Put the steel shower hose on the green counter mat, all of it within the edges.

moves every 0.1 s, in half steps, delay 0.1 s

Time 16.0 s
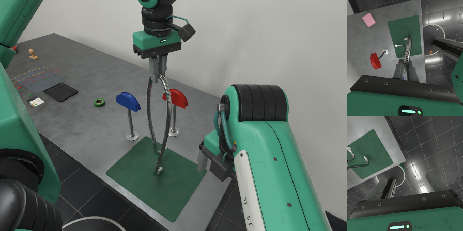C541 R532599303499600500565501424110e530569213 L494574367500600500418500442011e418507420

hold
hold
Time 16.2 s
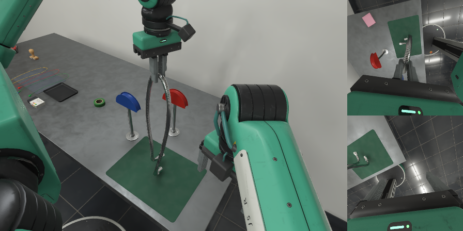C541 R532599303499600500565501424110e530569213 L494574367500600500418500442011e418507420

hold
hold
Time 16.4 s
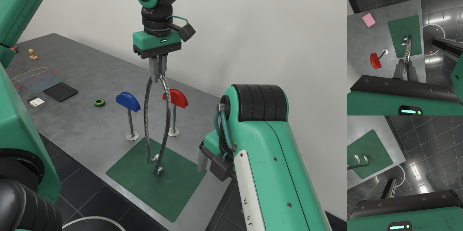C541 R532599303499600500565501424110e530569213 L494574367500600500418500442011e418507420

hold
hold
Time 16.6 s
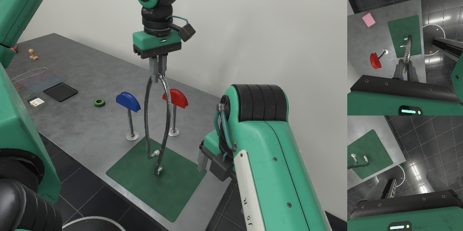C541 R532599303499600500565501424110e530569213 L494574367500600500418500442011e418507420

hold
hold
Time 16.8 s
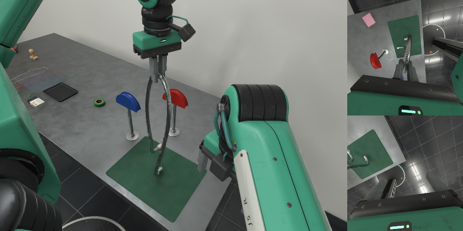C541 R532599303499600500565501424110e530569213 L494574367500600500418500442011e418507420

hold
hold
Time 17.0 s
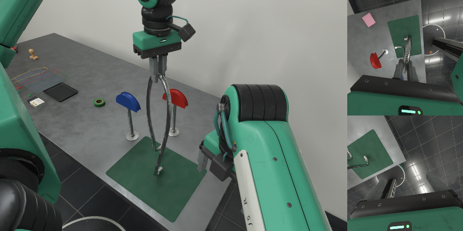C541 R532599303499600500565501424110e530569213 L494574367500600500418500442011e418507420

hold
hold
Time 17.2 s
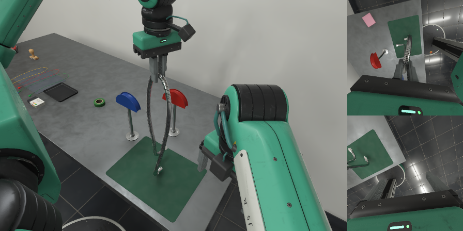C541 R532599303499600500565501424110e530569213 L494574367500600500418500442011e418507420

hold
hold
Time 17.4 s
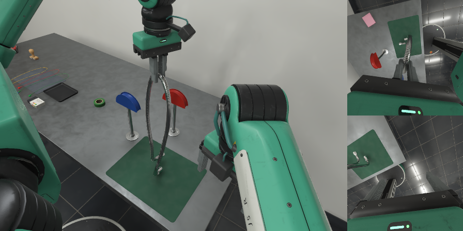C541 R532599303499600500565501424110e530569213 L494574367500600500418500442011e418507420

hold
hold
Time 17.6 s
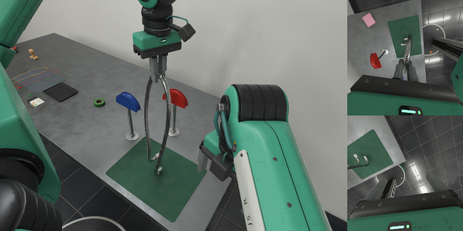C541 R532599303499600500565501424110e530569213 L494574367500600500418500442011e418507420

hold
hold
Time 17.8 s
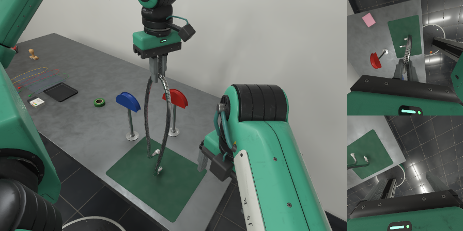C541 R532599303499600500565501424110e530569213 L494574367500600500418500442011e418507420

hold
hold
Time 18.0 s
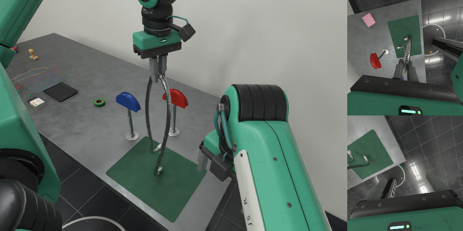C541 R532599303499600500565501424110e530569213 L494574367500600500418500442011e418507420

hold
hold
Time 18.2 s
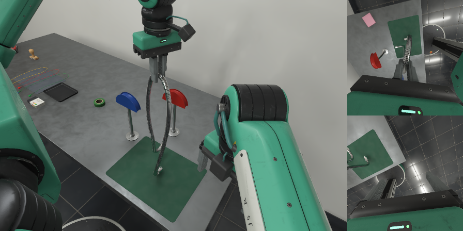C541 R532599303499600500565501424110e530569213 L494574367500600500418500442011e418507420

hold
hold
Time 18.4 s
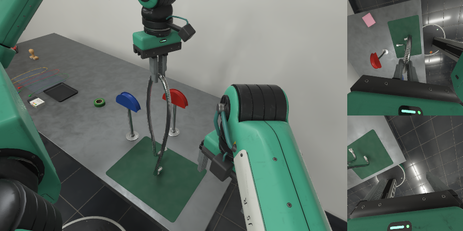C541 R532599303499600500565501424110e530569213 L494574367500600500418500442011e418507420

hold
hold
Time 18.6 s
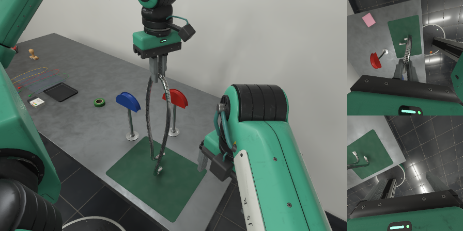C541 R532599303499600500565501424110e530569213 L494574367500600500418500442011e418507420

hold
hold
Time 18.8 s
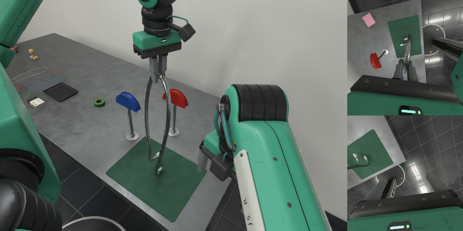C541 R532599303499600500565501424110e530569213 L494574367500600500418500442011e418507420

hold
hold
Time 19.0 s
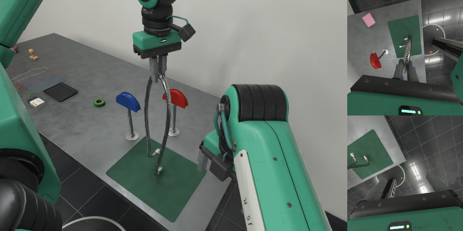C541 R532599303499600500565501424110e530569213 L494574367500600500418500442011e418507420

hold
hold
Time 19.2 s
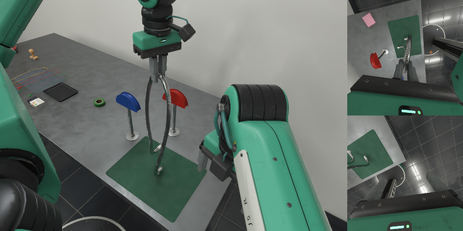C541 R532599303499600500565501424110e530569213 L494574367500600500418500442011e418507420

hold
hold
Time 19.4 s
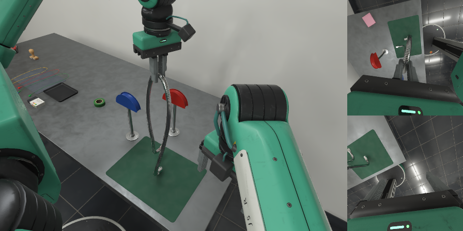C541 R532599303499600500565501424110e530569213 L494574367500600500418500442011e418507420

L496510499
L496524499
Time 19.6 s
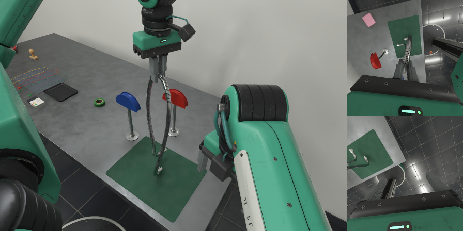C541 R532599303499600500565501424110e530569213 L494574367500600500418500442011e418507420

L496544499499502502500
L493560502499506502500e517520506
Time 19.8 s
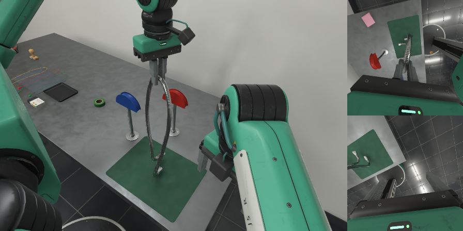C541 R532599303499600500565501424110e530569213 L494576367500600500418500442011e419508421

L483572511500528500500e511530523
L471574522501552498500e505542542
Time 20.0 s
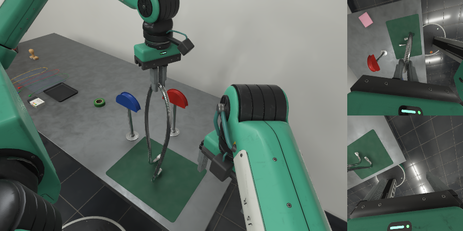C541 R532599303499600500565501424110e530569213 L494583367499600500417499444011e420510421

R496498501 L468570531498566499500e501552551
L469564536500572500500
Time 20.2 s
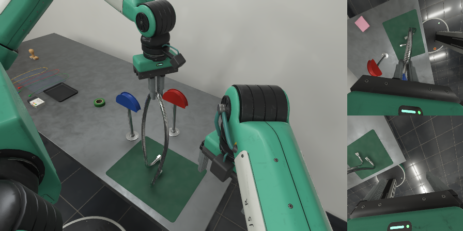C541 R532599303499600500565501424110e530569213 L492591369500600500408500460011e421514426

L475558536500574500500
L482554534500574500500
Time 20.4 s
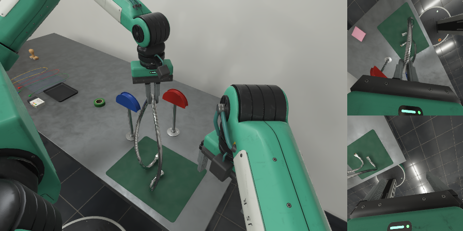C541 R532599303499600500565500424110e530569213 L489598373500600500401500486011e420520431

L489552532500574500500e499554538
L495550532500574500500e502550530
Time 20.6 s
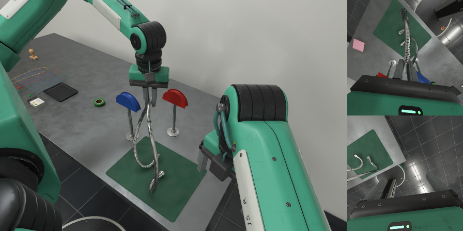C541 R532600303499600500565500424110e530569213 L487604377500600500401500513011e420526436

L500548530500574500500e506550525
L507546528500574500500e510552520
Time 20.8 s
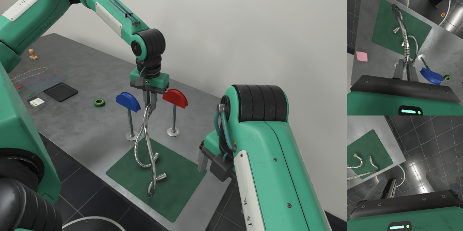C541 R532600303499600500565501424110e530569213 L487610380500600500408500539011e420531440

L516546522500574500500e514552515
L524546517500574500500e520552509
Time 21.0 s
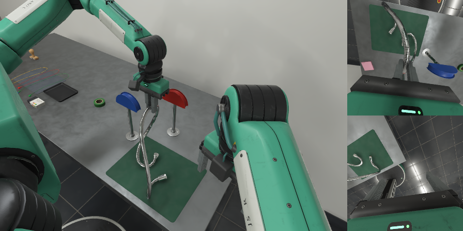C541 R532600303499600500565501424110e530569212 L488615383500600500422500563011e420536442

L532544511500574500500e527548501
L537542504500574500500e531546496
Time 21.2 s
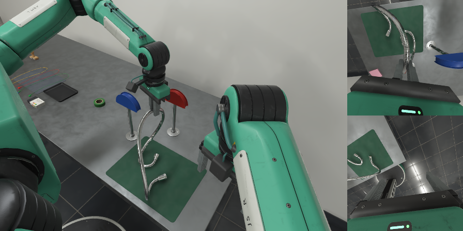C541 R532600303499600500565500424110e530569213 L491621385499600500442500581011e422542443

L539544497499574497500e538546488
L541544491499574497500e539546484
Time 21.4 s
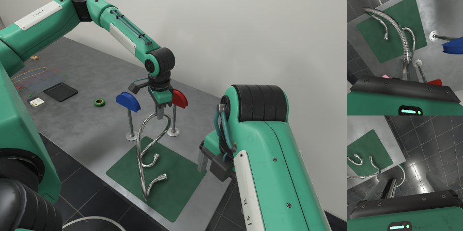C541 R532600303499600500565500424110e530569213 L495625386499600500466500594011e426547443

L544542488501576498500e544544477
L546540482500574500500e545546473
